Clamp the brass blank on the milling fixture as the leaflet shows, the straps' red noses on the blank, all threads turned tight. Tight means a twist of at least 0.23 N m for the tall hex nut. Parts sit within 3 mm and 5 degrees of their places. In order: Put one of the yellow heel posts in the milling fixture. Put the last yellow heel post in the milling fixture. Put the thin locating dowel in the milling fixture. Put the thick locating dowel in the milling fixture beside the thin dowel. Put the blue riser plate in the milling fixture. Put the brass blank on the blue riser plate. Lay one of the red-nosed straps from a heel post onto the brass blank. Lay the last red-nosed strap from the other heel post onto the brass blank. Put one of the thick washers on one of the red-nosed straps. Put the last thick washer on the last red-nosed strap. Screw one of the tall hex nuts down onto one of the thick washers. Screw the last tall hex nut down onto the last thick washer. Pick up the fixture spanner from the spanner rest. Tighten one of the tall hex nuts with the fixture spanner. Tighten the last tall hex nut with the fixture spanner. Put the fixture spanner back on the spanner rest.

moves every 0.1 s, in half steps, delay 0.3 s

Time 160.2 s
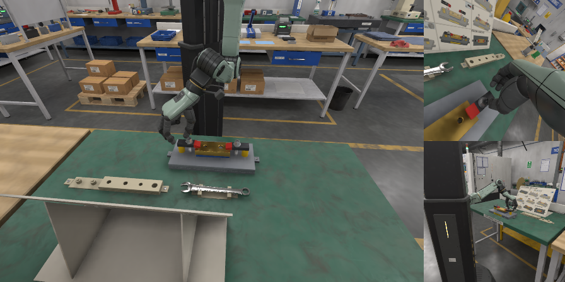C538 R473604391500600500407500464029t515537647i531586650m508586650r487548580e521575484

R487502467t512484503
R481502479t516487503
R479504494t520492503
R480496501t524497503
R485482495t526502502
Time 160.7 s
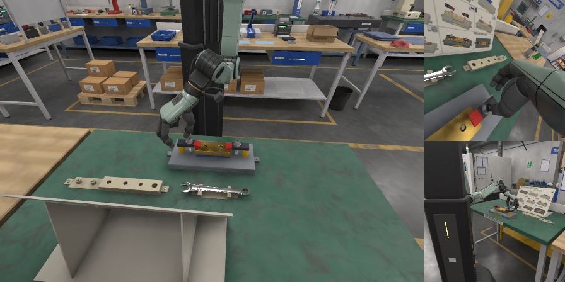C538 R471604386500600501407500463043t503524646i531586650m508586650r487548580e520574480

R503476494t525505501
R534484503t521505500
R554490517t496506499
R559492524t487505499
R543494519t486503499
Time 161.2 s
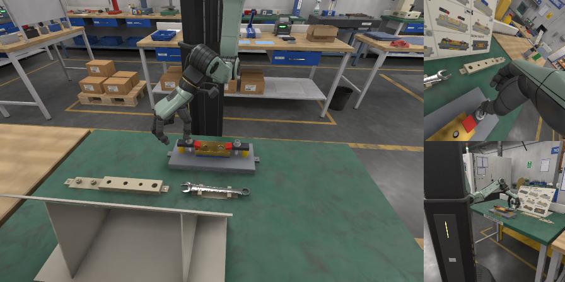C538 R469600386500600500407500463045t532521650i531586650m508586650r487548580e519574478

R519498509t493501500
Rt497500500
hold
hold
R502484498500498500500t500501500
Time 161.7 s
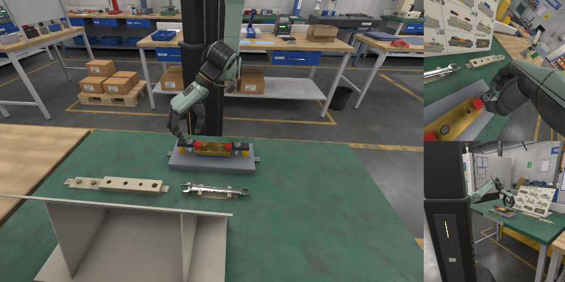C538 R479599391500600500407500464040t520526649i531586650m508586650r487548580e522575484

R503472492500494500500t500506499i500498500m500497499r500500499
R509476481500486500500t500501500i500500501m500499500r499500500
R513490468500478500500t500505499i500498499m500497499r500500499
R519502458500470500500t500498501i501500500m500501501r500500501
R523512455500466500500i500499500
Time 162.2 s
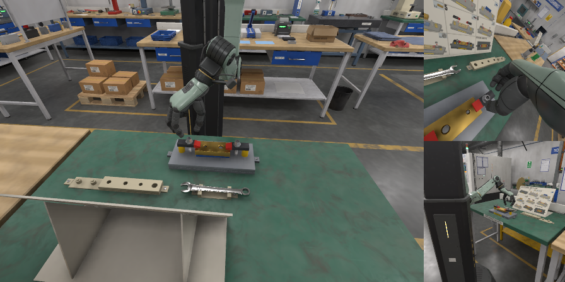C538 R480595389500600500408500461036t520529648i531585650m508584649r487548579e522574482

R524516453500464500500i500501501
R524518451498464500500t500499500
R524518449498464498500
R524518451498462498500
R522516451498462500500
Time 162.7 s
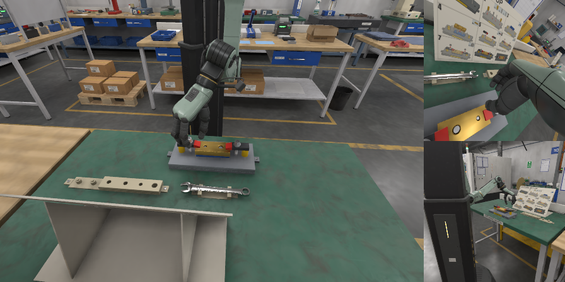C538 R485597379500600501422500437037t520528649i531584650m508585650r487548580e521574478

R522516451498464500500
R524518451498464500500
R524518451498464500500
R522518451498464500500
R522516451498464498500
